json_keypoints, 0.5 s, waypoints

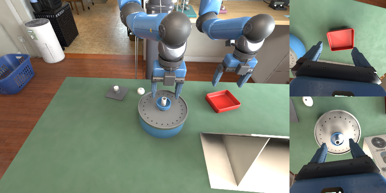R 554 14 155, 0 0 -100, 0 100 0, 71. L 445 281 121, 0 0 -100, 0 100 0, 94. Base. Camera 915 -42 524, -68 -3 -73, -5 100 1
{"right": {"points": [554.3, 13.9, 275.0, 554.0, -30.9, 154.8, 554.1, 59.7, 155.2]}, "left": {"points": [445.1, 280.8, 241.5, 445.1, 337.8, 121.4, 445.2, 223.8, 121.5]}, "base": [0.0, 0.0, 0.000]}

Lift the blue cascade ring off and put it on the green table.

{"right": {"points": [553.6, 13.7, 228.8, 553.3, -31.0, 108.6, 553.4, 59.7, 109.1]}, "left": {"points": [445.5, 281.0, 241.3, 445.4, 338.0, 121.3, 445.5, 224.0, 121.3]}}
